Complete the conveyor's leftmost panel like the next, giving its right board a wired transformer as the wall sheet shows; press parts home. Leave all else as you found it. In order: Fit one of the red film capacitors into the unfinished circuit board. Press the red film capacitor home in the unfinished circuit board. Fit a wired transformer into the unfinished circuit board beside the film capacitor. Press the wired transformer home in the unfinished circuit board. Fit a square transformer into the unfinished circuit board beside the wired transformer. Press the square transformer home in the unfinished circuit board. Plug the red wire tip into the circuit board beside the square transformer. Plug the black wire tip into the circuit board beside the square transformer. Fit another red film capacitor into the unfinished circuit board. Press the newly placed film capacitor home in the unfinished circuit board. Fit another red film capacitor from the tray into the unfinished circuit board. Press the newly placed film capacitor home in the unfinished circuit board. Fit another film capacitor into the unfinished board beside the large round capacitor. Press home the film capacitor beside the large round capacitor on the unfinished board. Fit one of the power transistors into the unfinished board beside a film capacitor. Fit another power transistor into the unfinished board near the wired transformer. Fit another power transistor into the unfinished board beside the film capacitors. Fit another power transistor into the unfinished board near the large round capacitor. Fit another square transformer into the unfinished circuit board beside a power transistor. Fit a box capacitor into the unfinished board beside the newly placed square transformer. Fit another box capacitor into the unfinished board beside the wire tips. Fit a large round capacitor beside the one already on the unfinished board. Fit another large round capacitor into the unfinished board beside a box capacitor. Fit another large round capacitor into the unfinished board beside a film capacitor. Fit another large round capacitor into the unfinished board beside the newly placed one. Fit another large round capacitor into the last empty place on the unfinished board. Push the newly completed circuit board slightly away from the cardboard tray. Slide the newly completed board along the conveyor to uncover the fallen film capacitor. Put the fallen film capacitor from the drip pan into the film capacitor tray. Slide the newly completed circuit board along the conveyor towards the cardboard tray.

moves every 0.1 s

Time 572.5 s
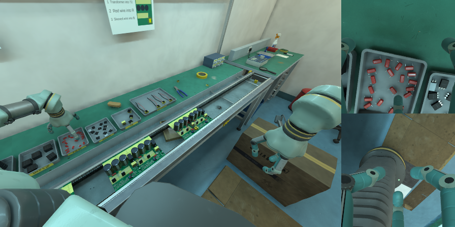C542 R585602303500600501565501424044t500469646i526515646m474515647e639527252 L362641366478596517514486598132t500575647i564463647m436463647e379559288 E522542

L504494496t500490500i491506500m509505500
L504492495t500493499i491505499m509505499
L506490495t500494500i490506500m509506500
L508491494498500499500t500495500i490506500m510506500
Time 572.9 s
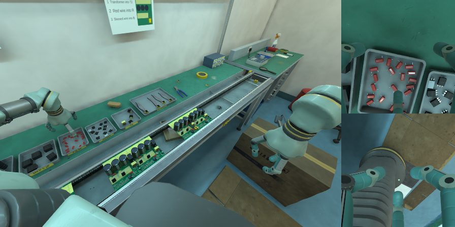C542 R585602303500600501565501424044t500469646i526515646m474515647e639527252 L362638366478596517514486598108t500565647i552470647m447470647e379559287 E522542

L510495492497499497500t500494500i489506500m510506500
L511499490496499496500t500493500i489506500m510506500
L511501489496498495500t500492500i490506500m510506500
L512503489496498495500t500491500i489506495m510506497
